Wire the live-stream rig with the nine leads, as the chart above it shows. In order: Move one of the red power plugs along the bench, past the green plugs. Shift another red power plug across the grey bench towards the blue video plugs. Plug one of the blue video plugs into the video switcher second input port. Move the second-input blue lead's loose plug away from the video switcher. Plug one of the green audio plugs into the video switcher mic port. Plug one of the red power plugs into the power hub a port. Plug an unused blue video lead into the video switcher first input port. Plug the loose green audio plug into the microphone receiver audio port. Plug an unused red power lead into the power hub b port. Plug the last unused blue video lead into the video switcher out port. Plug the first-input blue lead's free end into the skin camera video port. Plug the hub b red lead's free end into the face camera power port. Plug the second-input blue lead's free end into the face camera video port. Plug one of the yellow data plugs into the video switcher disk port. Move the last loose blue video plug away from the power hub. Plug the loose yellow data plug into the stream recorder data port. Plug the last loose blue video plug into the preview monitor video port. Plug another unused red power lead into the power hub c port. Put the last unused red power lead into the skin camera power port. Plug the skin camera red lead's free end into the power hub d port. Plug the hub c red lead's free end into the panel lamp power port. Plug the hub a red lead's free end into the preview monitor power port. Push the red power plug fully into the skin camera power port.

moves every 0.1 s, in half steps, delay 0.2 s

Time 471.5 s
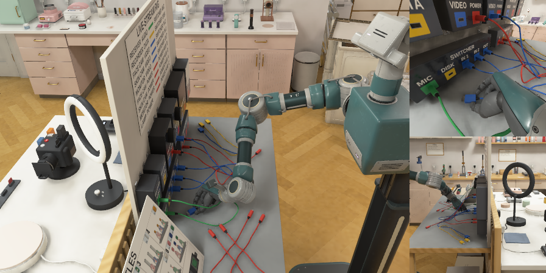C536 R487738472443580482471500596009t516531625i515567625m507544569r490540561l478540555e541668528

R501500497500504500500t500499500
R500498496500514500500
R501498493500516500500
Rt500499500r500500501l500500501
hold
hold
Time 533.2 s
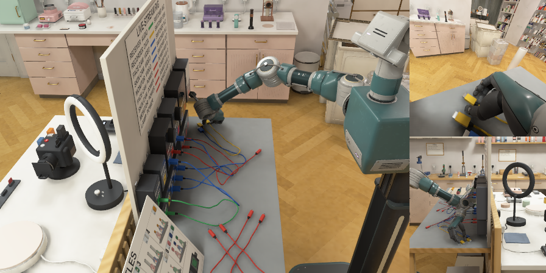C536 R499738615474589538577495563019t525519626i521559625m505546618r490540566l479539560e563656578

Rt493496500
Rt494490500
Rt494484499
Rt495481498
Rt496481498
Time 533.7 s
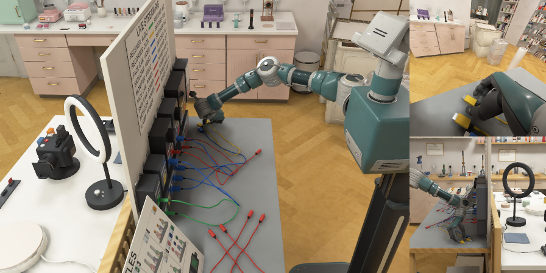C536 R499738615474589538578496563020t522518626i521559625m505546618r490540566l479539560e563656578

Rt497487498
Rt499497500
Rt501501500
Rt503501500
Rt505499500
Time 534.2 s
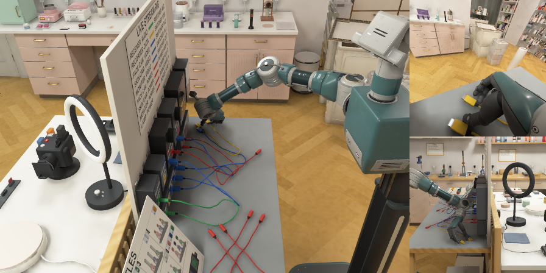C536 R500738615474589538578496563036t521501625i521559625m505546618r490540566l479539560e564656578

Rt503498500
Rt499497500
Rt494498500
Rt489498500
Rt486499499
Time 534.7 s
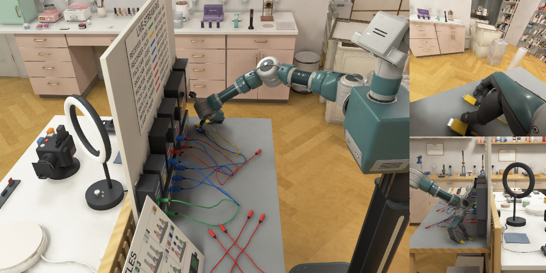C536 R499739615475589538577495563037t525501625i521559625m505546618r490540566l479539560e563657578

R503502497t484499499
Rt485500499
hold
Rt490500499
Rt493500499
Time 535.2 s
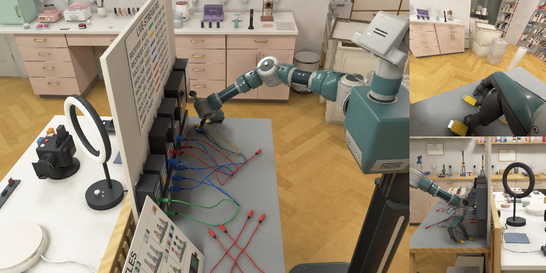C536 R499738616474589538578496563039t517499624i521559625m505546618r490540566l479539560e563656578

Rt497499500
R503502497t499499500
R503494497t502499500
R503486497t503498500
R504480498
R504482498t498499500
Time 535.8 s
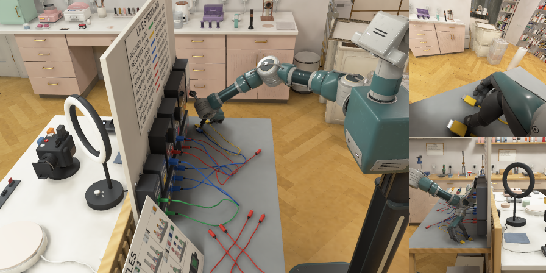C536 R499738615474589537578496563039t517498624i521559625m505546618r490540566l479539560e564656578

Rt495500500
hold
hold
Rm500502502
hold
hold
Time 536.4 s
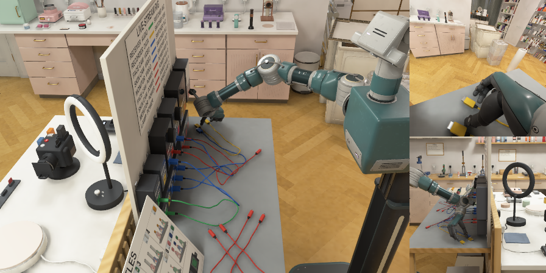C536 R499735615475589538577495563041t515497624i521559625m505546618r490540566l479539560e564655579

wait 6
Rt504514500
Rt505522501
Rt505521500
Rt503514500
hold
hold
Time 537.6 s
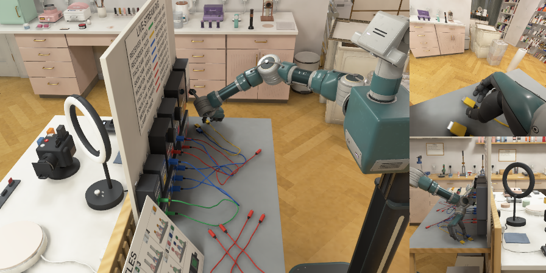C536 R499735615475589538577495563021t520517625i521559625m505548620r490540566l479539560e564655579

hold
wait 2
R501500497495502509500
R499506498490504513500
R502510499493504509500
R502512499
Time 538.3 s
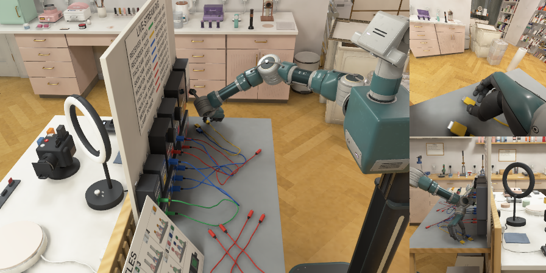C536 R499735615473589537578497563017t521522625i521559625m505548620r490540566l479539560e565654579

R501510497
R501506497
hold
hold
Rm499501501
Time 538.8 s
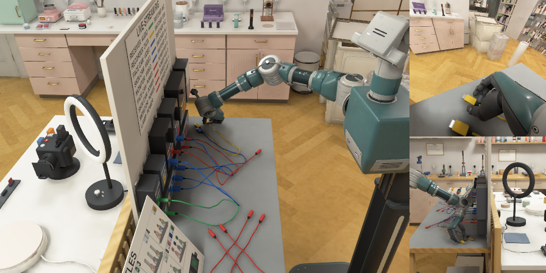C536 R499738615470589534579503561017t521522625i521559625m505548620r490540566l479539560e565656580

hold
Ri500495500
Rm500502502
Ri500494499
Ri500496499m501502502
Ri500497499m501503502
hold
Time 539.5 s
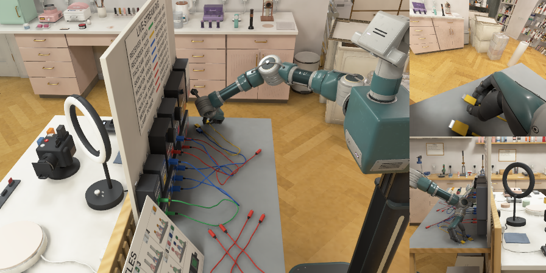C536 R499738615470589534579503561014t521522625i521555625m504548620r490540566l479539560e565656580

Ri500499499m500503501
hold
Rt500498500m499503501
Rt500496500i500498499
hold
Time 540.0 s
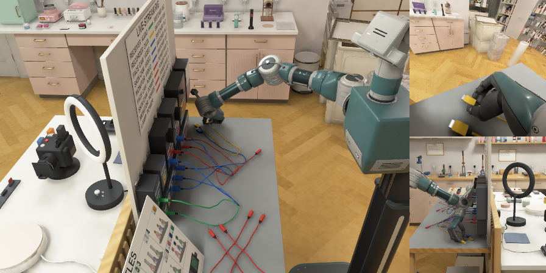C536 R499738615470589534579503561014t521521625i521552624m505548620r490540566l479539560e565656580

Rt500501500i500499500m499502502
Ri500501501
Rt500504500m500501502
Rt499511500m500500501
Rt499511500m501500501
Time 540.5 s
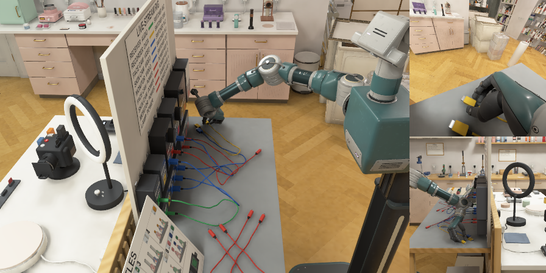C536 R499738615470589534579503561015t521520625i521551624m504549620r490540566l479539560e565656580

Rt498510500m501500500
Rt498511499i500497498
Rt498513498
Rt499515498i500495498m500500499
Rt500518496i499492497m499500499
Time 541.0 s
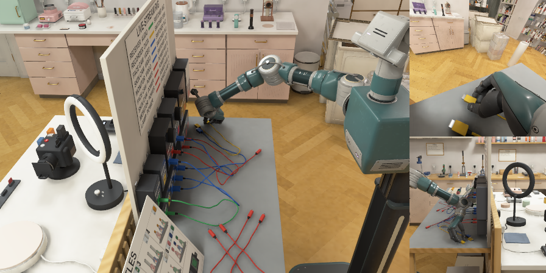C536 R499738615470589534579503562010t520527626i521554625m505548620r490540566l479539560e565656580

Rt502520495i499492498m499499498
hold
hold
hold
R504496500
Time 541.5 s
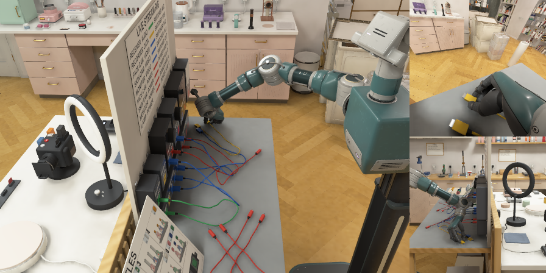C536 R499738615470589534579503562008t521530626i521557626m504550620r490540566l479539560e565656580

R504492500
R506486500
R506480498
R509474496
R514472496t497491501m501498501
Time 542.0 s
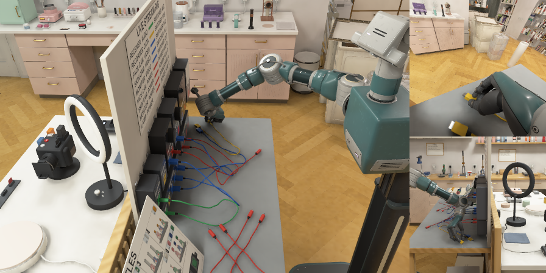C536 R499736615470589534579503561000t523537624i521553625m504551620r490540566l479539560e566655580

R510478498t497490502
R506490498t498493502m500500501
hold
hold
Rt501493499i501507502
Rt501489500
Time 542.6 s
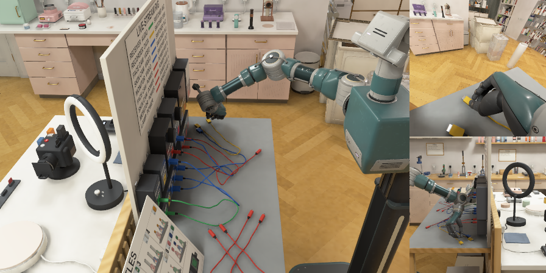C536 R501732615470589534579503562000t520533625i520548623m505548620r490540566l479539560e569652583

Rt501488500i501507502
Rt500490500i500503501
hold
hold
hold
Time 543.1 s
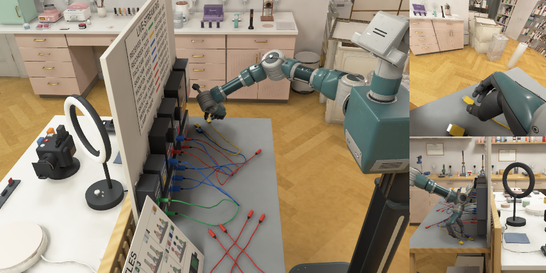C536 R501732615470589534579503561016t521521625i521555625m504548620r490540566l479539560e569652583

hold
hold
Rm500498498
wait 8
R502516506501508497500
R502532510503516497500
R500532506503512497500
R500518500
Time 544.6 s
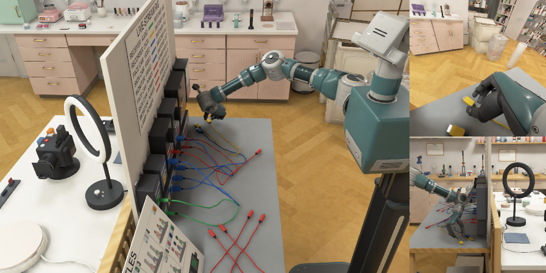C536 R501733616472589535580502560017t521519625i521556626m504546618r490540566l479539560e567653582

R504508498
R506504498
hold
hold
R501500497t499499501
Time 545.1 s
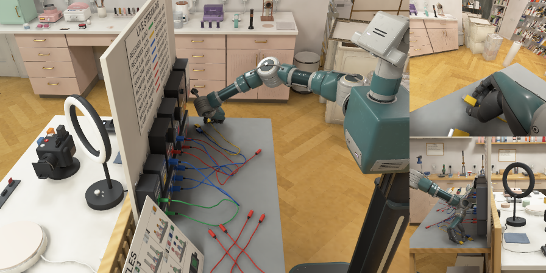C536 R501739617475589538583500555017t521518625i521556626m504546618r490540566l479539560e564657578

hold
Rt501507500
Rt500511500
Rt498511500
Rt497510500
Rt497512499
Rt497514498
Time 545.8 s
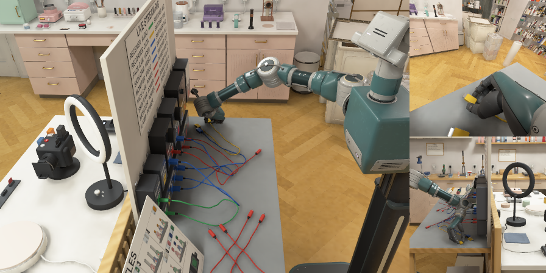C536 R501739617475589537583500556011t523525626i521556626m504546618r490540566l479539560e564657578

Rt497518496i500498499
Rt498520494i500496498m501498499
Rt498521493i500493497m501496498
Rt498521493i499490497m501494497
Rt498520493
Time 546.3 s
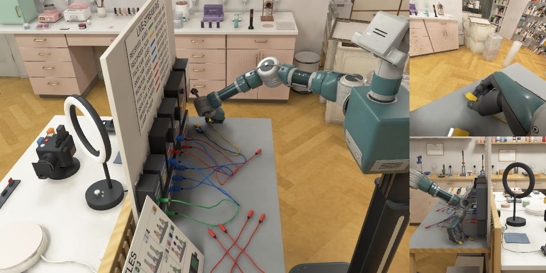C536 R501738617475589538583500556008t523531626i521559626m504548619r490540566l479539560e564657578

Rt497519493m500495498
Rt495518493
hold
hold
hold
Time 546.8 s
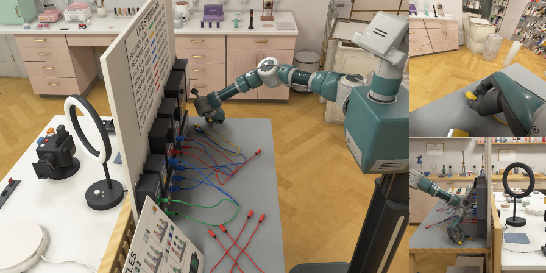C536 R501738617475589538583500555005t526533625i521559626m506548619r490540566l479539560e564657578

R504498498
R504496498
R504492498
R502490499
R501486497t492500501
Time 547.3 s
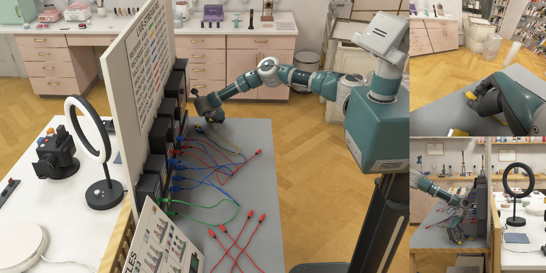C536 R501738617475589538583500555005t526533624i521560627m506548619r490540566l479539560e564657578

R503486497t488500501
Rt487503500
R504496498t488508499i500495498
Rt492514497i500498499
Rt497519496m499495497
